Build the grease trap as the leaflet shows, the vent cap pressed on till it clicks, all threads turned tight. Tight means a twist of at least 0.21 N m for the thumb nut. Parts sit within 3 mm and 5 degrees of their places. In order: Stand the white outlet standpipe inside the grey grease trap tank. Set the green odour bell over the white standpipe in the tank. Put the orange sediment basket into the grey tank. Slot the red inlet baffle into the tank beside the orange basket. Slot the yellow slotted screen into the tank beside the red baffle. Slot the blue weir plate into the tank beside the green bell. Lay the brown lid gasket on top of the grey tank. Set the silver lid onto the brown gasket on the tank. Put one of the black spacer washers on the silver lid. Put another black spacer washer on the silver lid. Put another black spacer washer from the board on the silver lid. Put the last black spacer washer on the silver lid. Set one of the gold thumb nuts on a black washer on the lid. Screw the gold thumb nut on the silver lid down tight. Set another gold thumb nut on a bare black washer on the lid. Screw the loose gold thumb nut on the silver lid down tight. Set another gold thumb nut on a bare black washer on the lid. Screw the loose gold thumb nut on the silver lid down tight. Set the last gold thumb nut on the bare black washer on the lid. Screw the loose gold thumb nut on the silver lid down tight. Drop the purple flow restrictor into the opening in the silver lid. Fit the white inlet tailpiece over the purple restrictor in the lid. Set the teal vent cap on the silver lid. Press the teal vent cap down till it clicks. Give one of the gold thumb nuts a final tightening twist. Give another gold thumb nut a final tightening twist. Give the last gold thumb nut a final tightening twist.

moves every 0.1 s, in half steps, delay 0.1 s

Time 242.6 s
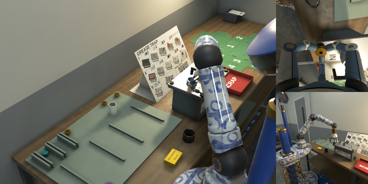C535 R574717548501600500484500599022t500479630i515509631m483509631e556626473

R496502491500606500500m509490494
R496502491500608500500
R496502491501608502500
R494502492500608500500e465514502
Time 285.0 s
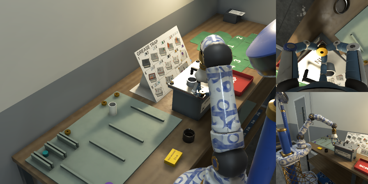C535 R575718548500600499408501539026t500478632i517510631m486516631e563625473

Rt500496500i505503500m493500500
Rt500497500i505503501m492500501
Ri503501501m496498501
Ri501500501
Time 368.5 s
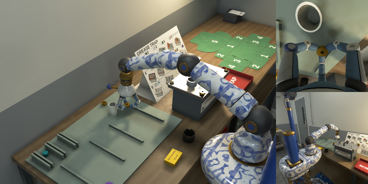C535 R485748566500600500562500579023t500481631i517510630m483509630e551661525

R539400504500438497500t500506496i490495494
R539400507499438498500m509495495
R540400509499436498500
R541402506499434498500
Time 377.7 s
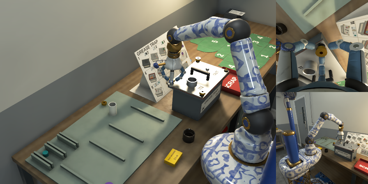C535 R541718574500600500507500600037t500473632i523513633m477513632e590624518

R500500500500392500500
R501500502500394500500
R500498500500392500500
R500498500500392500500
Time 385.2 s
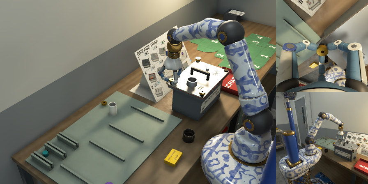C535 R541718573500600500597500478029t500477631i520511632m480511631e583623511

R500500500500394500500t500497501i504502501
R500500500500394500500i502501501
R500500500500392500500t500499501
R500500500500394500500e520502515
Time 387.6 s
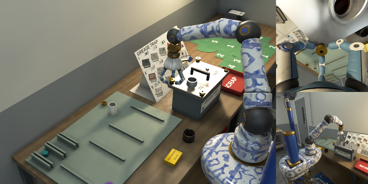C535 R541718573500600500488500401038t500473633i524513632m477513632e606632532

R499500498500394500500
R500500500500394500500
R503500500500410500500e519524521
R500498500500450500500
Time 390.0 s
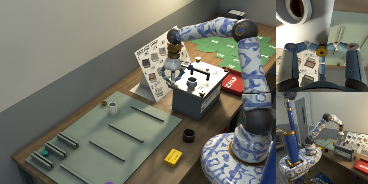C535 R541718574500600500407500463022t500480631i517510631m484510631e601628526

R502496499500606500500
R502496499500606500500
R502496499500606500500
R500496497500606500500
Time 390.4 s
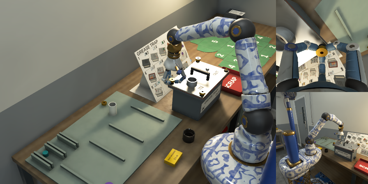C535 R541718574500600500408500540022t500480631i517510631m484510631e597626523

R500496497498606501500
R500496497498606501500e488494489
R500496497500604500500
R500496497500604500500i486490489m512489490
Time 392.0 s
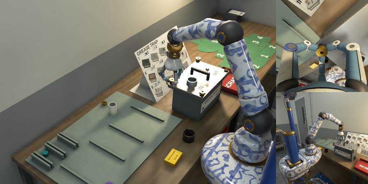C535 R541718574500600500591500458022t500480631i517510631m484509631e582623511

R498496501500522500500
hold
Rt500512492i487489489m512489490
R500500500500500500500
hold
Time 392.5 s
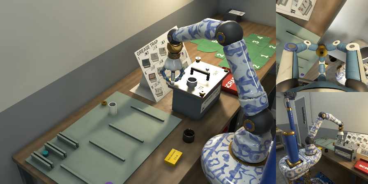C535 R541719574500600500581500442022t500480631i517510631m484509631e582623511

hold
hold
R500500500500500500500
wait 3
Rt500511493i487490490m512491491
R500496500500498500500t500506497i494495496m506495496
R498496501499494498500t500499500i499500500m501500500
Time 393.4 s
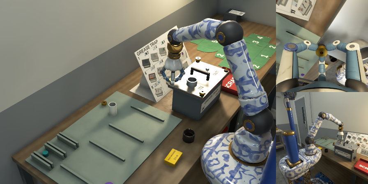C535 R541719574500600500581500441022t500480631i517509631m484509631e582623511

R498496501499486498500i501500500m499500500
R498496501500474500500t500499499i501500499m499500499
R500498500500442500500t500498499i501500499m499500499
R500500500500412500500t500497500i502500499m498501499
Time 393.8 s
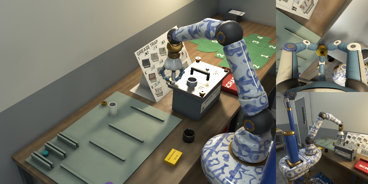C535 R541718574500600499587500451027t500478631i519511632m482510632e582623511

R500500500500398500500t500495501i504502500m495503500
R500498500500394500500i504502501m495503501
R500498500500394500500t500498501
R500500500501394502500i501501501m499501501
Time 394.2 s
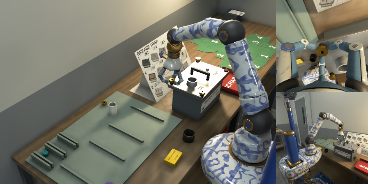C535 R541718574501600500598499520035t500474632i522512632m478512631e585623513

R502500499501396502500e522500514
R502500499500394500500
R501500502500396500500
R498500501500394500500
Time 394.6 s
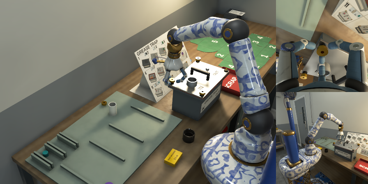C535 R541718574500600500554500584037t500473632i523513632m477513632e589623516

R500498500500394500500
R502500499500394500500
R500500500500394500500e521506517
R500500500500396500500
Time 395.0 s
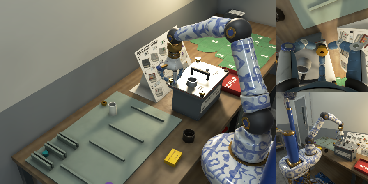C535 R541718574500600500478500598037t500473632i523513632m477513632e592624518

R500500500500396500500
R500500500500394500500
R500500500500396500500
R500500500500394500500
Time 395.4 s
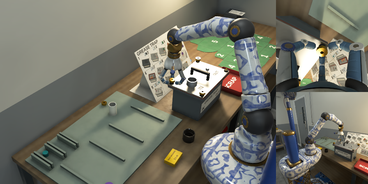C535 R541718574500600500415500553037t500473632i523513632m477513632e596625522

R500498500500394500500e522512521
R500498500500394500500
R500500500500394500500
R500500500500396500500
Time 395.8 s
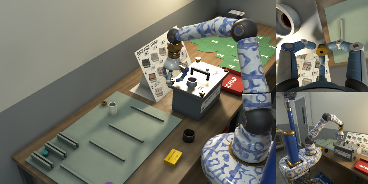C535 R541718574500600499403500476037t500473632i523513632m477513632e600627526

R500500500500394500500
R500500500500396500500e523516523
R500500500500396500500
R500500500501394502500
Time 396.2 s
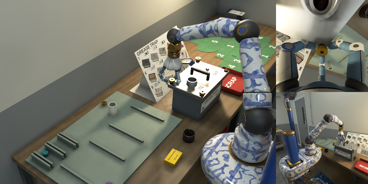C535 R541718574501600499448500414037t500473632i523513632m477513632e604630530

R500500500501394502500
R500500497500394500500
R500500500500394500500e520528525
R500500500500402500500
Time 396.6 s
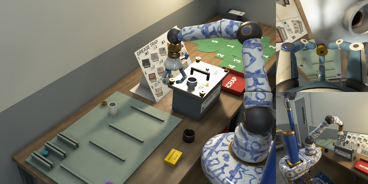C535 R541718574500600500525500403037t500473632i523513632m477513632e609634534

R500500500500438500500
R500500500500478500500
hold
hold
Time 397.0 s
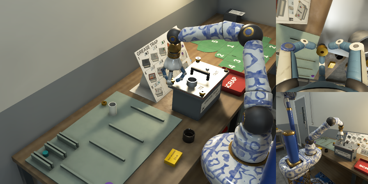C535 R541718574500600500567499426037t500473632i523513632m477513632e611638538

R500498500500502500500t500503500i498499500m502499500
R502498499500504500500t500509500i493496500m507496500
R502498499500508500500t500511500i490494500m510494500
R500500500500512500500t500502499i496498498m504498498
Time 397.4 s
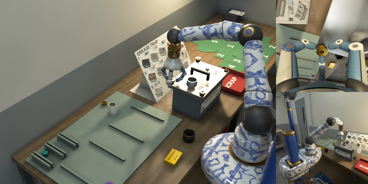C535 R541718574500600500566499425031t500477632i521512633m479512632e611638537

R500500500500522500500t500505495i492495493m508495493
R502500499500538500500t500511491i485492487m514491487
R500498500500570500500t500508495i489494492m510493492
R502498499500598500500
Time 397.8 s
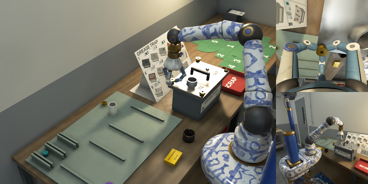C535 R541718574500600500552500415023t500480631i517509631m483510631e611636536

R502496499500610500500t500509495i488493492m511494493e482478478
R502496499500610500500t500510494i486492490m513493491
R502496499500610500500t500511493m514492490
R502496499500612500500
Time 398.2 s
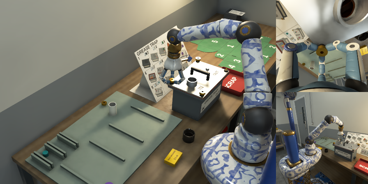C535 R541718574500600500477500403023t500480631i517509631m483510630e607632532

R502496499500612500500i486492490
R502496499500612500500
R502496499500612500500e483488483
R502496499498612501500
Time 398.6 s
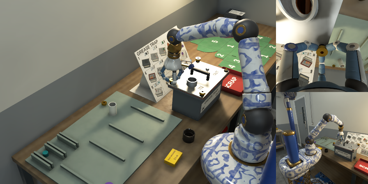C535 R541718574500600500412500452022t500481631i517510631m483509630e601628526

R502496499498610501500
R500496497500612500500
R500496497500612500500
R500496497500610500500
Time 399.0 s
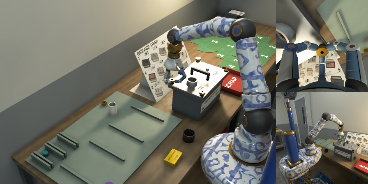C535 R541718574500600500406500533022t500481631i517510631m483509630e597626523

R500496497500612500500
R500496497500612500500e485494489
R500496497500612500500
R499496498500610500500
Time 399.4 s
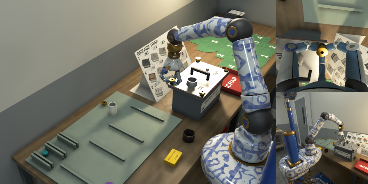C535 R541718574500600500462500592022t500481631i517510631m483509630e593624519

R500496500500612500500
R500496500500612500500
R500496500500610500500
R500496500500612500500
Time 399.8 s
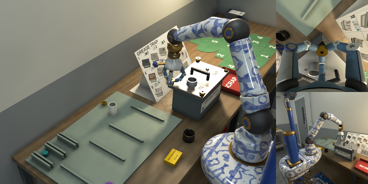C535 R541719574500600499542500591022t500481631i517510631m483509630e589623516

R500496500500612500500
R500496500500612500500e488498489
R500496500500612500500
R502496499500612500500i486491489
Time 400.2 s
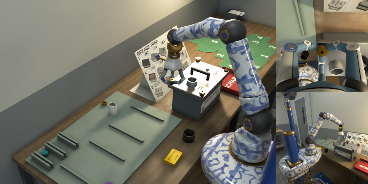C535 R541719574500600499596500529022t500481631i517510631m483509630e585623514

R502496499500612500500
R500496500499606498500
R500496500499566498500
R502496499500524500500
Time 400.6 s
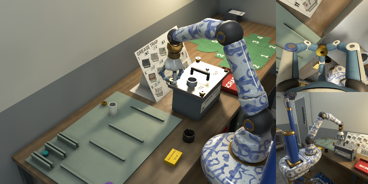C535 R541719574500600500587500450022t500481631i517509631m483509630e581623511

Rt500509495i488492491m512493492
Rt500506496i491494494m508495495
Rt500505497i492495495m507496496
R501496502500498500500t500502499i497498499m503499499
R501498502500496500500t500500499i500501500m500500499
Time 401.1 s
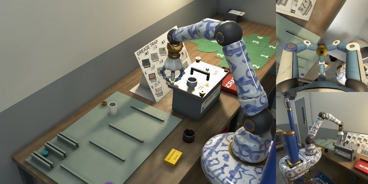C535 R541718573500600500581500441023t500480631i517509631m483509631e581623511

R500498500500488500500t500499499i501501499m500500499
R500498500500474500500t500499499i501501499m499501499
R500498500500442500500t500498499i502500499m499501499
R502500499500410500500t500496500i503501500m497502499e519500513
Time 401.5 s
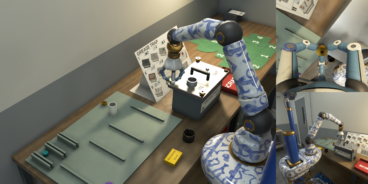C535 R541718574500600500587500450027t500478631i519511631m481510631e581623511

R502500499500392500500i504501500
R501500502500390500500m499501500
R500500500500390500500t500499501i501501501m499501501
R500500500500390500500t500499501i501501501m499501502
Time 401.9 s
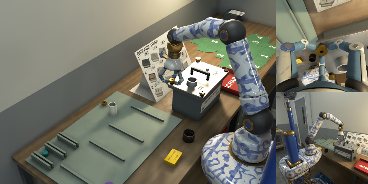C535 R541718574500600500598500522034t500474631i522512631m479512630e585623513

R500500500500392500500t500499501m498501502
R500500500500390500500i501501501
R500498500500392500500e523504516
R500498500500392500500
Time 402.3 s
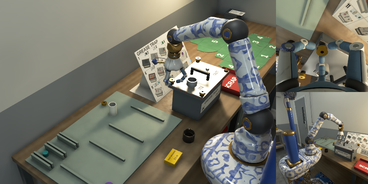C535 R541718574501600500550500586037t500473632i523513632m477513632e588623516

R500500500498392501500
R500500500498392501500
R500500500500392500500
R500500500500392500500
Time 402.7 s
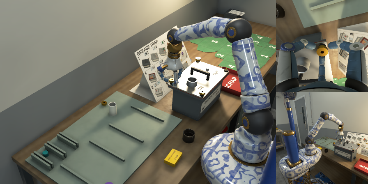C535 R541718574500600499472501596037t500473632i523513633m477513632e593624519

R500500500500390500500
R500498500500392500500e524506517
R502500499500392500500
R502500499500392500500
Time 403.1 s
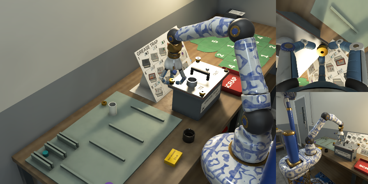C535 R541718574500600500410500545037t500473632i523513633m477513632e596625522

R500500500500390500500
R500500500500390500500
R500500500500392500500
R500500500500392500500e525516522
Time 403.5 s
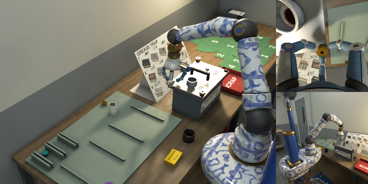C535 R541718574500600500406500465037t500473632i523513633m477513632e601627526

R500500500500392500500
R500500500500390500500
R500500500500390500500
R500500500500392500500
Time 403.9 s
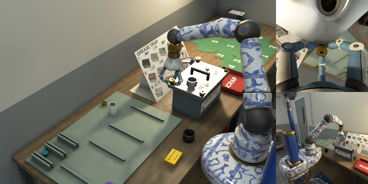C535 R541718574501600500462500407037t500473632i523513633m477513632e605631531

R500500500500392500500e524524524
R500500500500400500500
R500500500500438500500
R500500500500478500500
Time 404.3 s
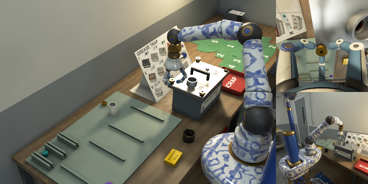C535 R541718574501600500540500408037t500473632i523513633m477513632e610636536

hold
hold
Rt500503500i497499500m502499500
R499500498500502500500t500509500i493496500m507496500
R499500498500506500500t500506501i494497500m506497500
